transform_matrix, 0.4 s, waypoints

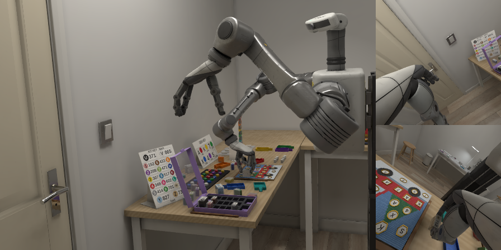R 470 -286 59, 0 0 -100, -100 4 0, 17, tips 15 27 134, 16 73 135, 7 47 71, -11 45 62. L 393 515 455, 0 0 -100, -100 0 0, 104, tips 9 10 133, 25 -112 135, 7 -113 135, -11 -113 131. Base. Camera -14 1653 609, 36 -92 -16, -93 -36 -6
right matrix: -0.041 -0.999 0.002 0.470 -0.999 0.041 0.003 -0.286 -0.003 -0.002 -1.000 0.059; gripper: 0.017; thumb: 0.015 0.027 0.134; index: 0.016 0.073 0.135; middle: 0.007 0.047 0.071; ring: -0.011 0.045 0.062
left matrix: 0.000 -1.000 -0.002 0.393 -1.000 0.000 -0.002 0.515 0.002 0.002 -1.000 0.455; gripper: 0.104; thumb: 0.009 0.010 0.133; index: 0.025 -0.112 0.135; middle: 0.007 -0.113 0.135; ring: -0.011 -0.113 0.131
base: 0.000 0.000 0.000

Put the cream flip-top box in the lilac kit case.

right matrix: -0.089 -0.996 0.022 0.467 -0.996 0.088 -0.011 -0.278 0.009 -0.023 -1.000 0.068; gripper: 0.002; thumb: 0.016 0.040 0.131; index: 0.018 0.060 0.132; middle: 0.007 0.048 0.068; ring: -0.011 0.046 0.060
left matrix: -0.001 -1.000 -0.001 0.394 -1.000 0.001 -0.001 0.515 0.001 0.001 -1.000 0.455
